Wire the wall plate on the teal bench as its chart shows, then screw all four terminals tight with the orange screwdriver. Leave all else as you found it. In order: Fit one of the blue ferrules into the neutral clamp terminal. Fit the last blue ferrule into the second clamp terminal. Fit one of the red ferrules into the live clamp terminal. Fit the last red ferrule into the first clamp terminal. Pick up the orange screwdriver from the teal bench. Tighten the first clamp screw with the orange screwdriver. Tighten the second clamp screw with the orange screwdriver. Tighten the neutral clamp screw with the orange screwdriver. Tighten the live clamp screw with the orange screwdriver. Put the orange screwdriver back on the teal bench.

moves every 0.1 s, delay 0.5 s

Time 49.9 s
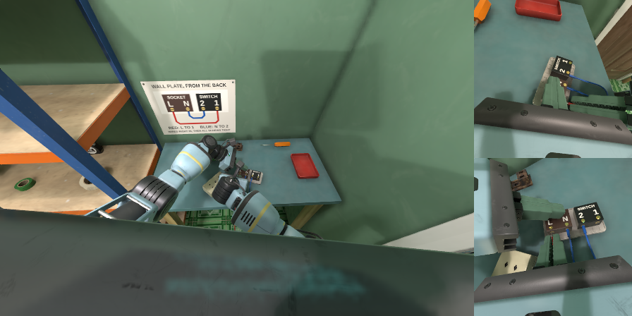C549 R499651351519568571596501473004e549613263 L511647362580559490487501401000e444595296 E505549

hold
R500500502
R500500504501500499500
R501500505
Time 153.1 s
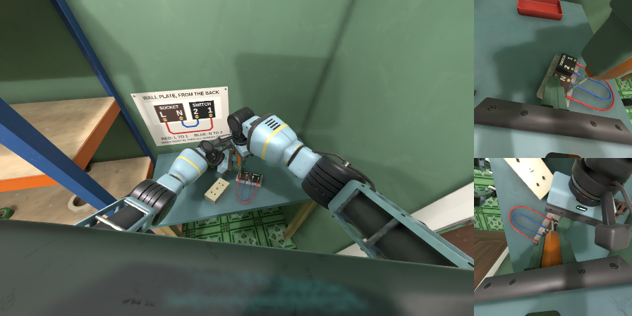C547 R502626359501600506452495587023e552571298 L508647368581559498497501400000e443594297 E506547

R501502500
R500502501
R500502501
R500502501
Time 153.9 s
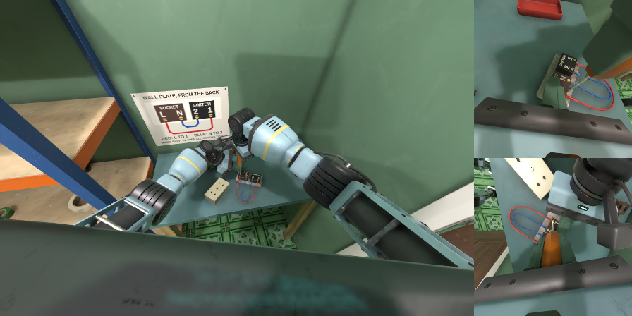C547 R502626359501600506452495587023e553572298 L508647368581559498497501400000e443594297 E506547

R500503500499541502500
R500503500499546502500
R500503500499548502500
R500503500499548502500
R500503500499547502500
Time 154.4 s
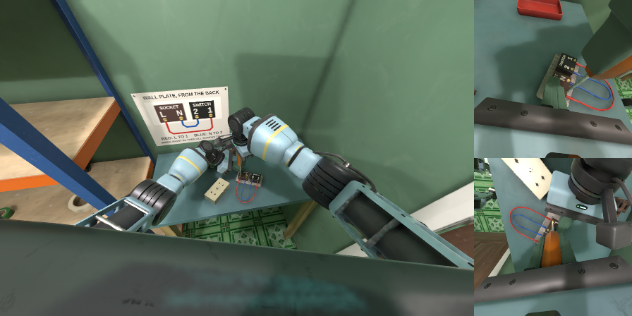C547 R502626359501600506460495591023e552572298 L508647368581559498497501400000e443594297 E506547

R500503500499547503500
R501503500499548503500
R500503500499548502500
R500503500499548502500
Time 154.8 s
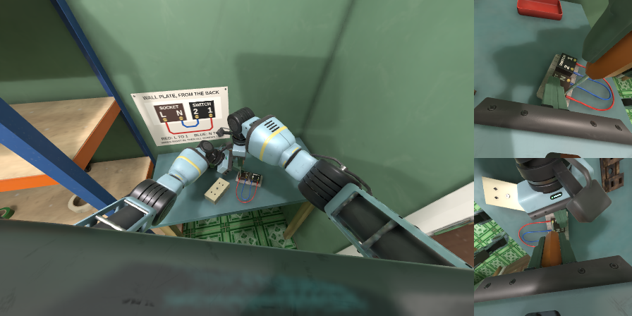C547 R502626359501600504523495597023e550573297 L508647368581559498497501400000e443594297 E506547

R500503500499548502500e499504498 L498509498
R500503501499548503500
R500503501499547503500
R500503501499539502500
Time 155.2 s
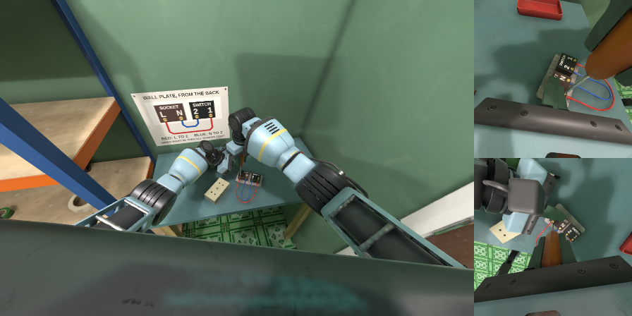C547 R502626359500600504581498559023e549576296 L508647368581559498497501400000e443594297 E506547

R500503500499528501500
R500503500499516501500
hold
R500500501499499500500
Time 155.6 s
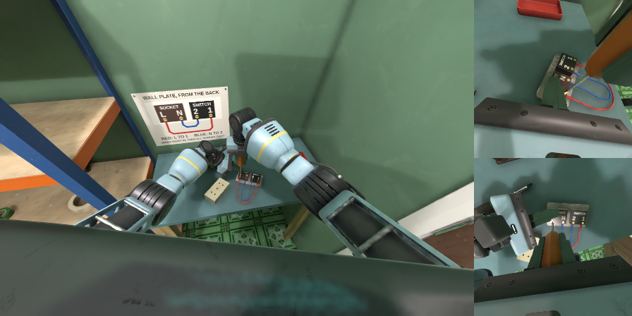C547 R502626359499600503600502494023e548578295 L508647367581559498497501400000e443594297 E506547

R502498500
R510495498500510500500
R519494496499523501500
R524497495499529501500
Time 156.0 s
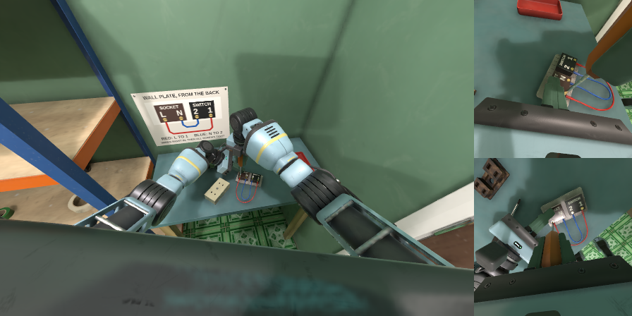C547 R502626359498600504589504454023e547579294 L508647367581559498497501400000e443594297 E506547

R524500496499530501500
R523501495499530501500
R521501496500528501500
R514502498500517500500
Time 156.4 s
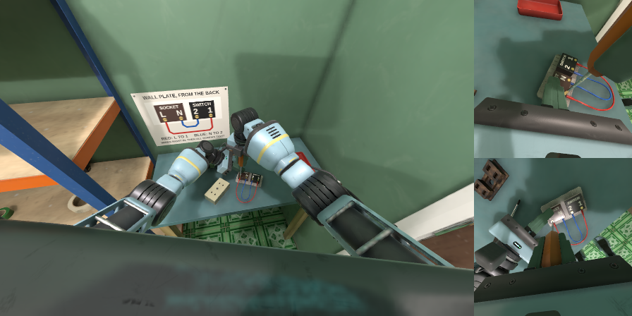C547 R504625358497600504586504450023e549581293 L508647367581559498497501400000e443594297 E506547

hold
R500501500500501500500
hold
hold
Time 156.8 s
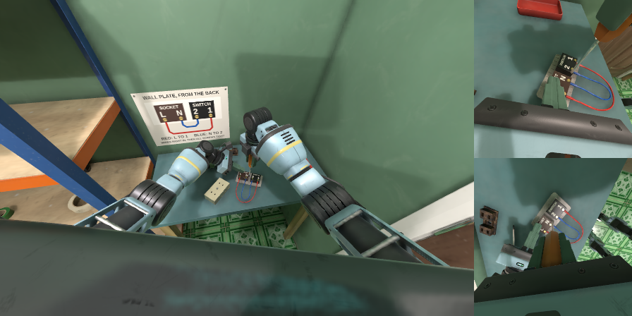C547 R514624356497600504556505417023e555587291 L508647367581559498497501400000e443594297 E506547

hold
hold
R499501502
hold
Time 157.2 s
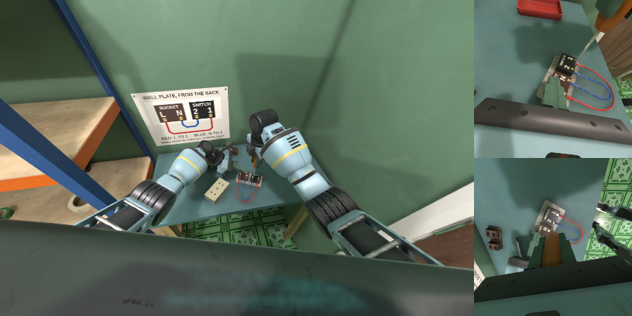C547 R517624355497600505542505409023e557590289 L508647367581559498497501400000e443594297 E506547

hold
hold
R498504500499501500500
R496506500499502500500
R497505501
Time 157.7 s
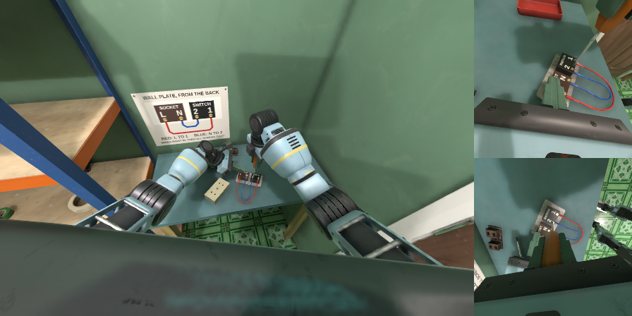C547 R517625355497600505542506409023e557590289 L508647367581559498497501400000e443594297 E506547

R499503501
hold
R501502500
R501503499
R502503498
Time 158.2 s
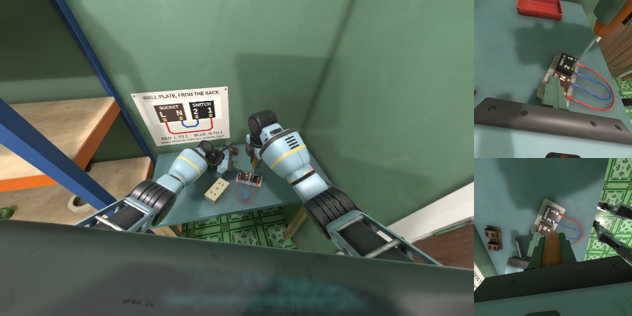C547 R516626355497600504541505409023e556590289 L508647367581559498497501400000e443594297 E506547

hold
R502503499
R501503500
R500504502
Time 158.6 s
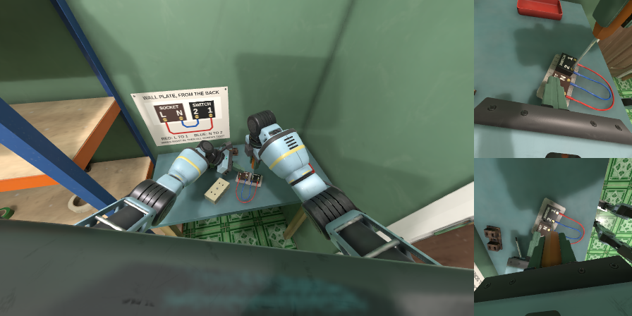C547 R516626355497600504541505409023e555590289 L508647367581559498497501400000e443594297 E506547

hold
hold
hold
R500504501500509500500
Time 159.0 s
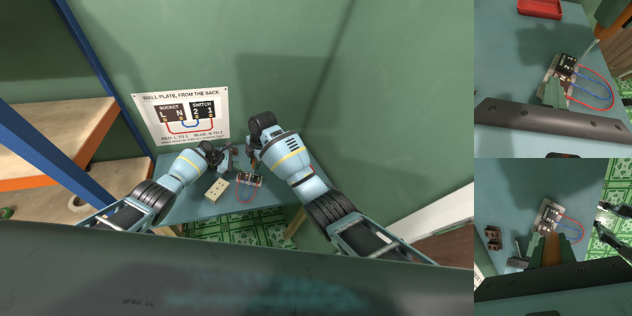C547 R516626355497600505541506409023e556591288 L508647367581559498497501400000e443594297 E506547

R500504501500518501500e499503498
R500504501500522501500
R500504501499521501500
R500504501499514501500
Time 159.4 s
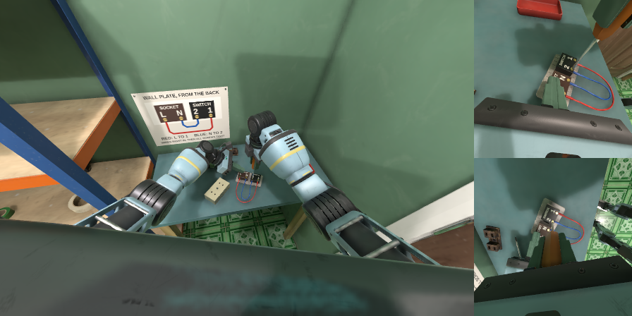C547 R516626355497600504541505409023e556590289 L508647368581559498497501400000e443594297 E506547

hold
R500501501500499500500
R500498501500493500500
R501494501500478499500
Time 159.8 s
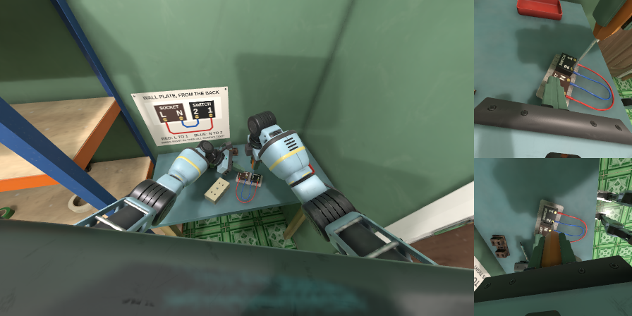C547 R516626355497600505521506402023e555591288 L508647368581559498497501400000e443594297 E506547

R502491502500463498500
R502492502500455498500
R502496502500457498500
R501498502500473499500
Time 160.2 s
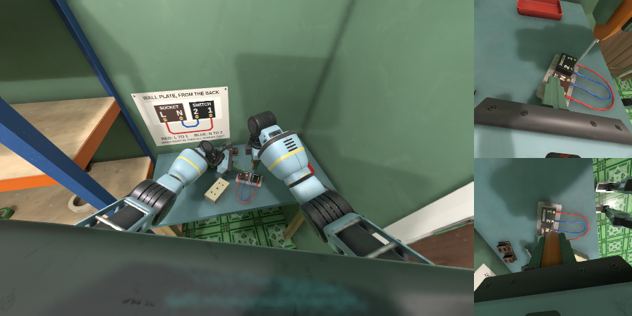C547 R516626355497600505512505401023e554591288 L508647368581559498497501400000e443594297 E506547

hold
hold
hold
R499491500501496500500 L499505498
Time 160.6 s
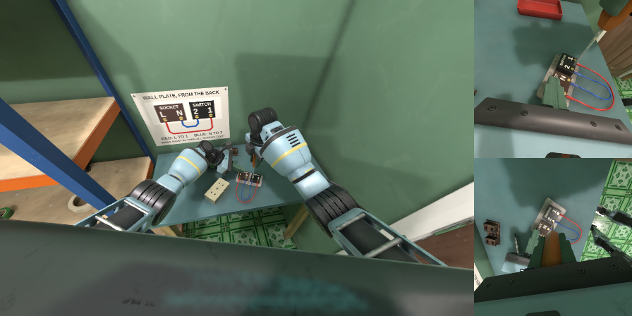C547 R517623355498600504556505418023e557588290 L508647368581559498497501400000e443594297 E506547

R498482500502490500500 L499501498499500502510
R495477500504479500500 L499496498499500502507
R492478498506468500500e511491505 L498490499500500500507
R491482497507462500500 L496485498500500497500
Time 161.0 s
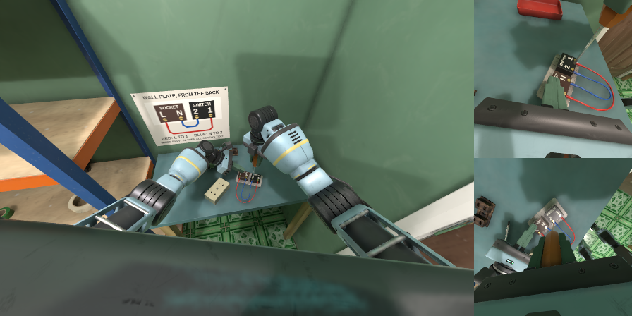C547 R517623356498600504574504433023e559587291 L508647368581559498497501400000e443594297 E506547

R491488497507461500500 L494483495500501495500
R491492497506461500500 L491481494501502492500
R490493497507460500500 L489478493502502490503
R490494497508461500500 L489478493502502489500
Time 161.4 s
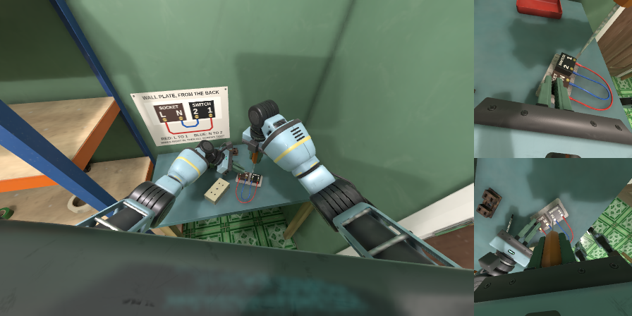C547 R516616355497600507584506447023e560585292 L507647366580560497497500400004e442596296 E506547

R490496496508461499500 L489478492501502489500
R491496497509461498500 L488478492501503489500
R491496497510462497500 L487479492502503488504
R491496497510462497500 L487479492502503488500
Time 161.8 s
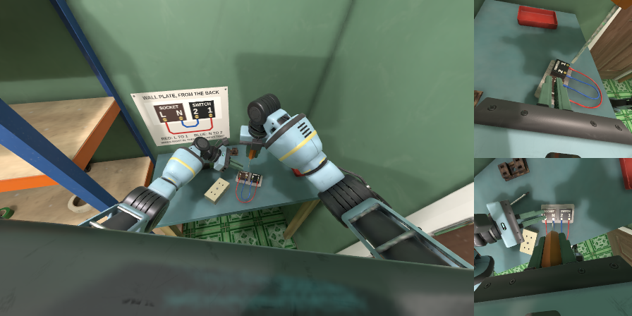C547 R512609354491599514600509503023e565583293 L505639365584554497495502400007e437599293 E506547

R490497497511462496500 L487479492502502488500
R490497497512462496500 L487478492501502488500
R491497497512463496500 L486479491501503487504
R491496497513463496500 L486478491501503487500
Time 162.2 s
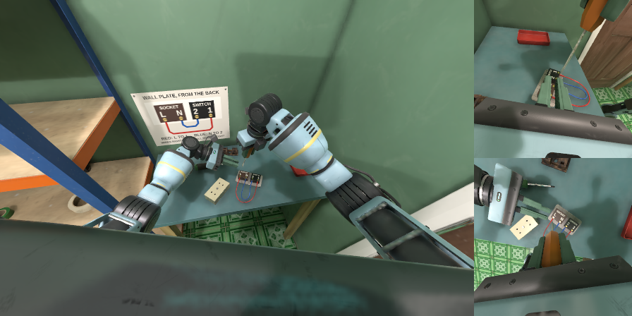C547 R507607353483597519581503559023e570582294 L500628362592540496493506400009e431603289 E506547

R490497497514462495500 L485479491500503487500
R490497496514463495500 L485479491500503487500
R490497496514463495500 L484480491499503486500e494503495
R490497497515463496500 L484481491499503486500
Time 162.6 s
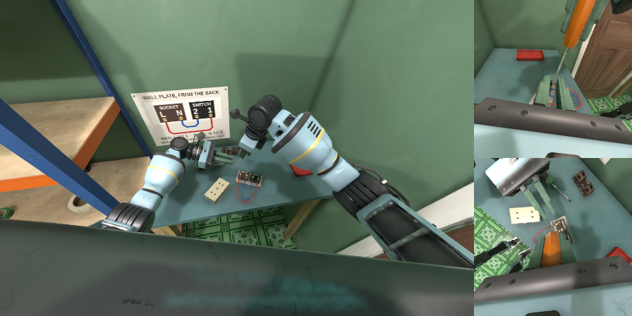C547 R503605351476594523535486592023e574580294 L494619359597523493491510401013e428605286 E506547

R490497497515463496500e509493501 L485482491500503487500
R490497496516464496500e508492501 L488487491500503487500
R491497496516464496500 L492494491500502487500
R491498495515466496500 L496499495500501492500
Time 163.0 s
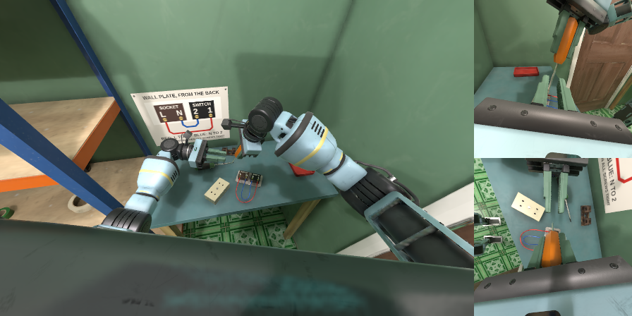C547 R499603350468591527480466592023e578578295 L487609355599504489489514402017e426607283 E506547

R492497496514469496500
R493498497511476497500
R495499498507483498500
R498500499504491499500
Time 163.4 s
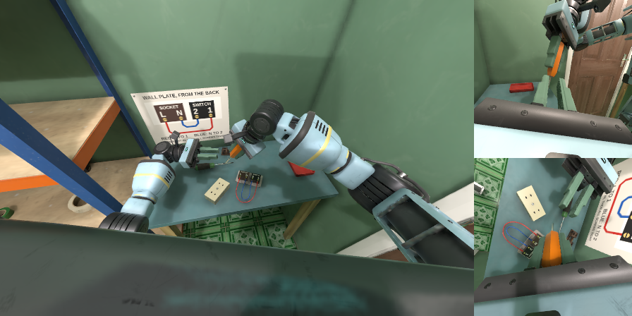C547 R495602348459587527435451558023e581575295 L481601351598484485487516402017e424608281 E506547

L500500500
hold
hold
hold
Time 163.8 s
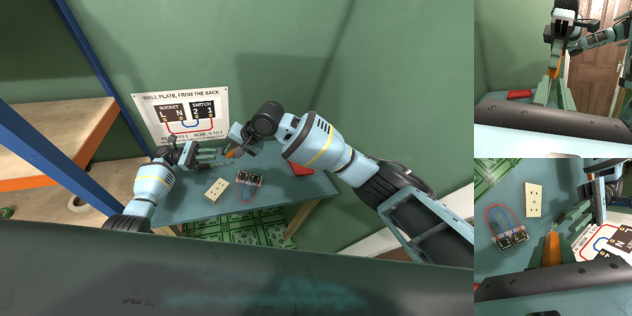C547 R491601346452584524416448512023e583573295 L480601349596477484488517402017e426609281 E506547

hold
hold
R500499499
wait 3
L510505499500501500500
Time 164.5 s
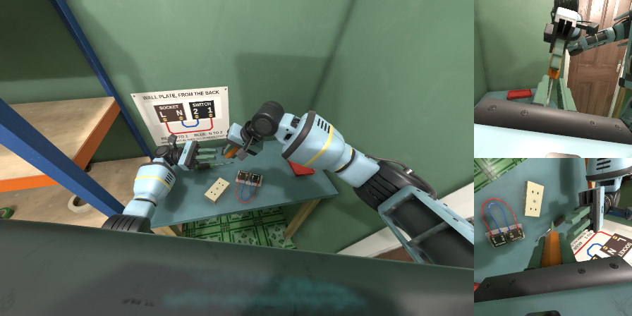C547 R491601346450584524415448504023e583573295 L480601349596477484488517402017e425609281 E506547

L520510498501502500500
L522510497
L516508497
L509505498
hold
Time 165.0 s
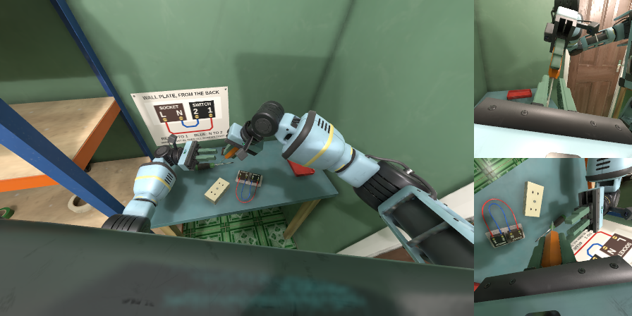C547 R491600346450584523415448504023e583573296 L480601349596477484488517402017e425609281 E506547

hold
L500500500500500500483
hold
hold
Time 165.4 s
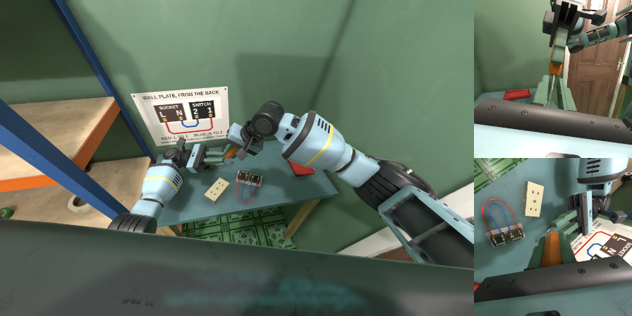C547 R491600346450584523415448504023e583573295 L487605348596478482486518403017e430609281 E506547

hold
hold
hold
R500500500500500500513
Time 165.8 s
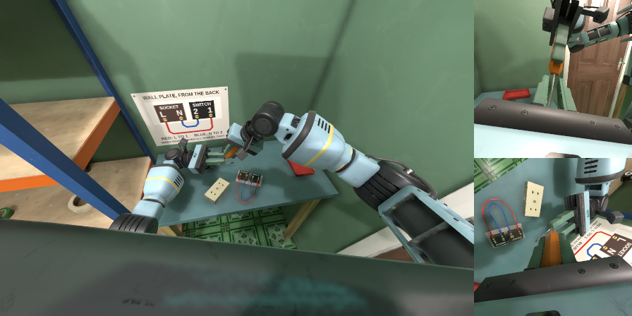C547 R491600346450584524415448504023e583573295 L488605348596478482486518403012e430609281 E506547

hold
hold
hold
R503495498
R509485495
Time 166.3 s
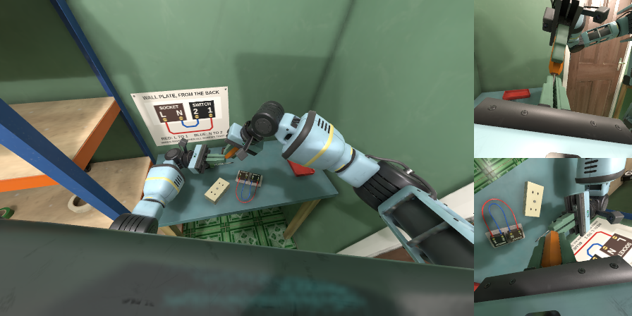C547 R491600346450584524415448504023e583573295 L488605348596478482486518403004e430609281 E506547

R517471492
R525458488 L500500500
R511461489
R480476496
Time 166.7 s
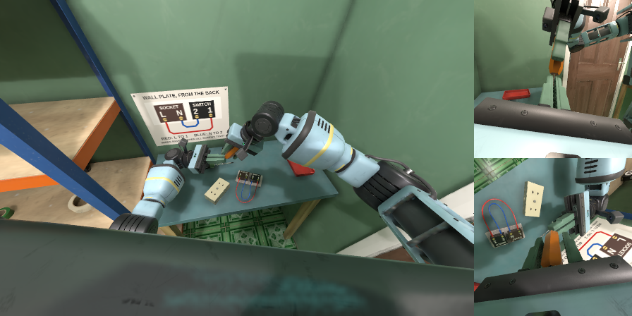C547 R491600346450584523415448504036e583573295 L488605348596478482486518403003e430609281 E506547

R454491503
R442498506
R450503504
R475506501
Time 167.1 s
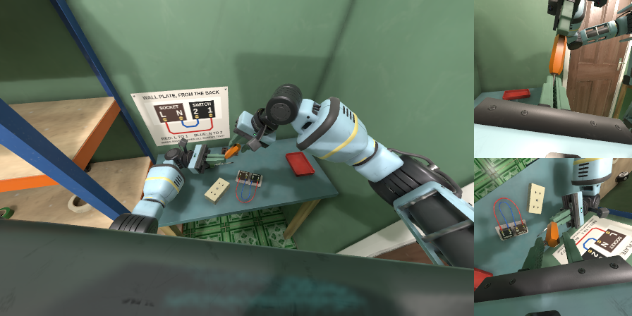C547 R499586342450583524415448504036e589568295 L488605348596478482486518403003e430609281 E506547

R495507500
hold
hold
B504500496
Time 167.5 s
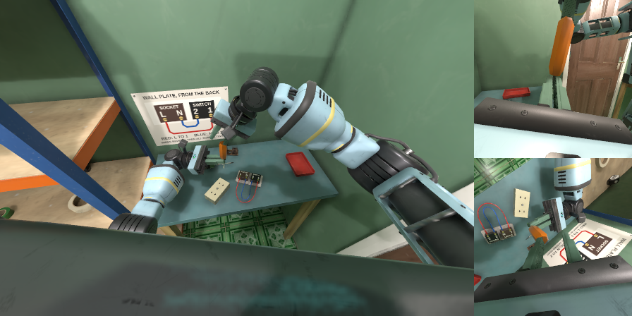C547 R480580343451584524414448504035e577562300 L488607348596478482486518403005e430609281 E506547

B516498484
B531495467
B544493453
B552491445
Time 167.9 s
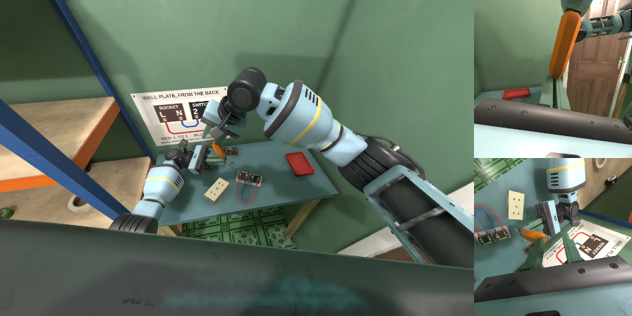C547 R476580343450583524415448503034e570561301 L488606348596478482486519403004e430609281 E506547

B554491444
B548492450
R501507497499500499500 B537494461
B522497476
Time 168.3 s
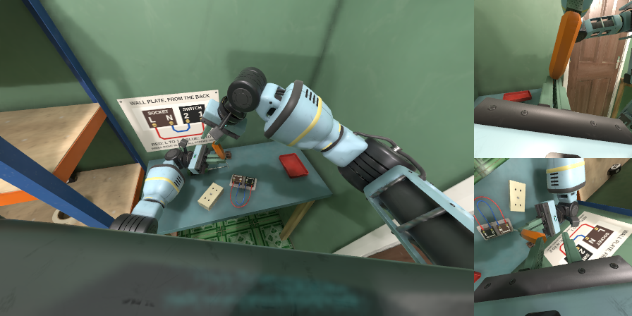C547 R477580343450583525415448503034e569561301 L488605349596478482486519403004e429610279 E506547

hold
hold
hold
hold
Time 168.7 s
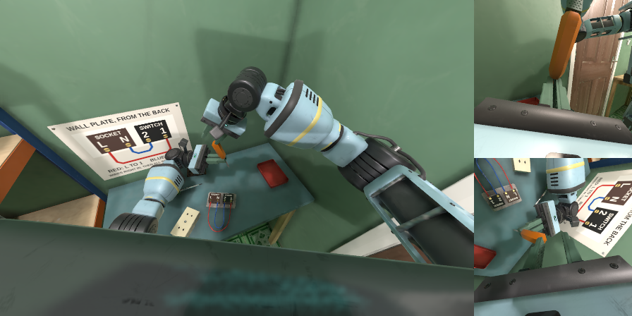C547 R476580343450583524415448503034e569561299 L488606348596478482486519403004e429609277 E506547

hold
R501508502
hold
hold
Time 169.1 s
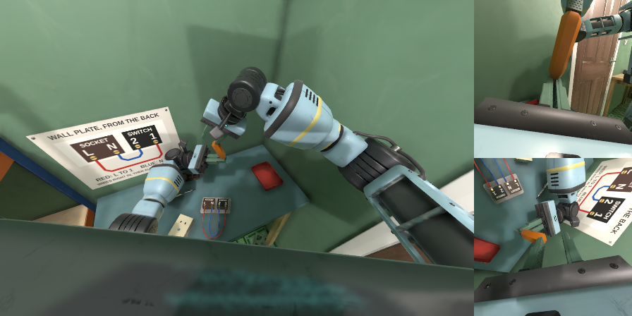C547 R477580343450583525415448503034e571561302 L488606348596478482486519403004e431609282 E506547

hold
hold
R501498498 L504507508500497505500
R501490495 L508519515501494511500
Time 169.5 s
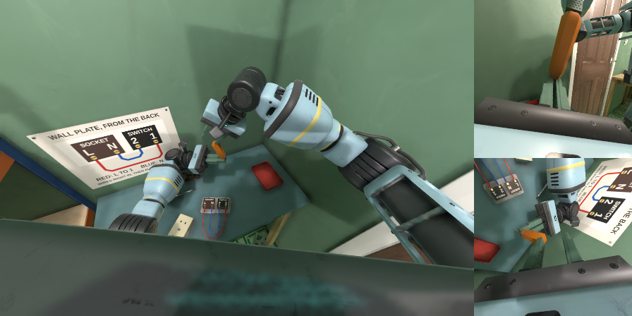C547 R476580343450583525415448503034e571561301 L488606348596478482486519403004e430609281 E506547

R498481494 L509529519502489519500
R495478495500500500500 L507529521502485525500
R490474494 L504523521503483527500
R488473494 L502520519503483528500
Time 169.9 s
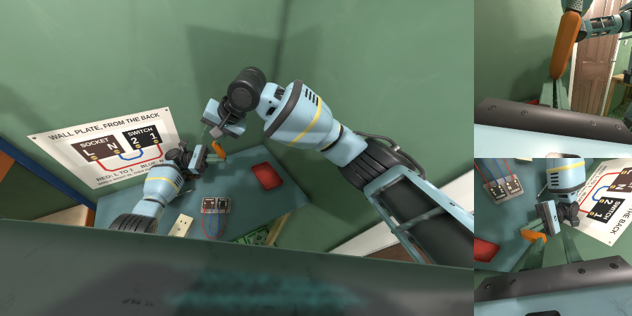C547 R477580343451583524414448503036e571561301 L488606349596479482486519403004e430609281 E506547

R488475494 L501518518502483528500
R489478495 L499517518501483528500
R490481496 L498516518500484528500
R492486497 L497514518499484528500
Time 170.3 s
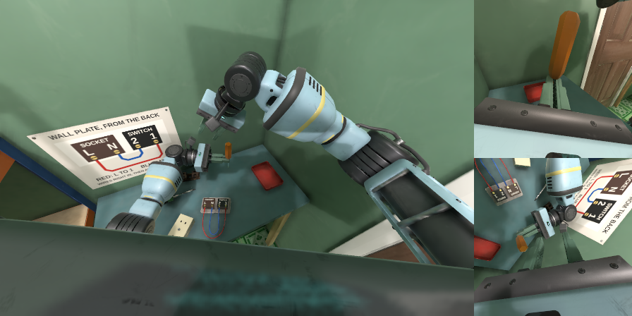C547 R475572341451584524414448504036e569557302 L492616358600509500498519402004e428609281 E506547

R495492498 L497514518497484527500
L496514517496483527500
L495514516494483528500
L495513515493483527500
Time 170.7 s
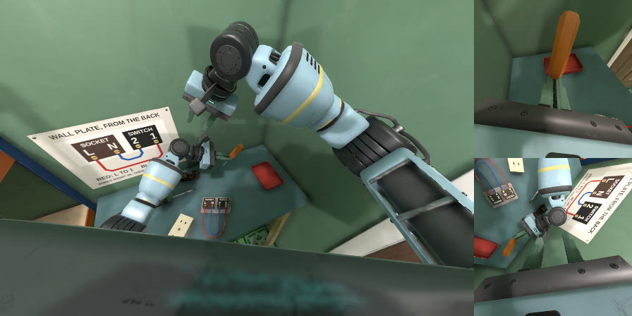C547 R470562338451584524414449504036e564550303 L492624366584548524514524404004e423610279 E506547

L495515515492483527500
L495519513492483526500
L495523510493486522500
L496528508495489518500
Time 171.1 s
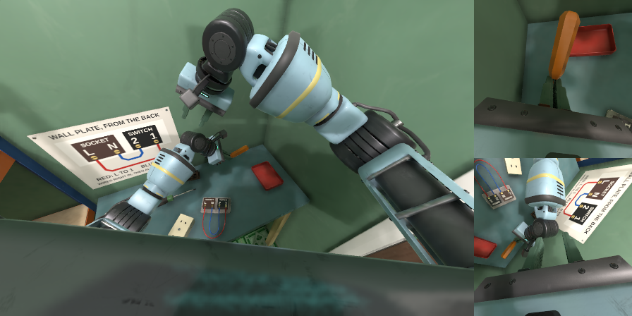C547 R468559338451584524414449504036e561547304 L491630373550578538527527408004e425605285 E506547

L497530505496491513500
L498529503497494508500
L499525501499497505500
L500519500
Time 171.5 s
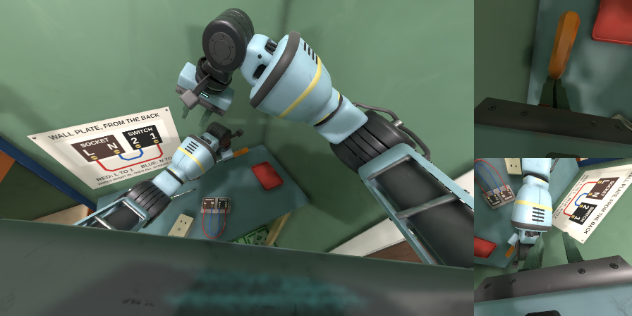C547 R468559338451584524414449504036e561547304 L489638379507594534539529412004e439595296 E506547

L500511500
hold
hold
hold
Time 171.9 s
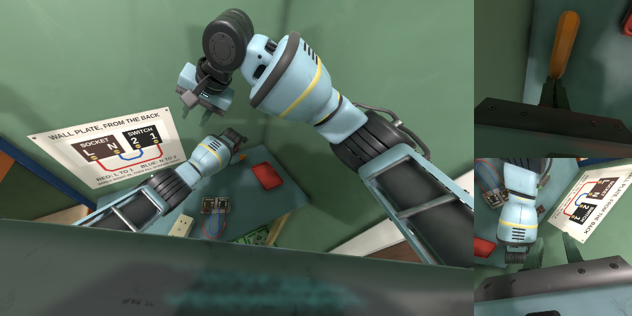C547 R468559338451584524414449504036e561547304 L487650381486595528544531415004e454587300 E506547

hold
hold
hold
R500501500 L500501499
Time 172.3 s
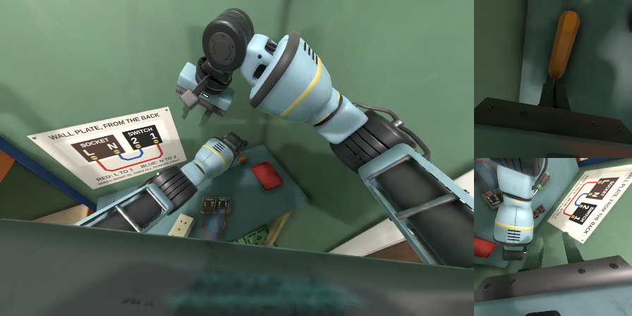C547 R468559338451584524414449504036e561547304 L487654381485595528543532416004e458585300 E506547

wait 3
L500498499
L501495498500500500512
hold
L500498500
hold
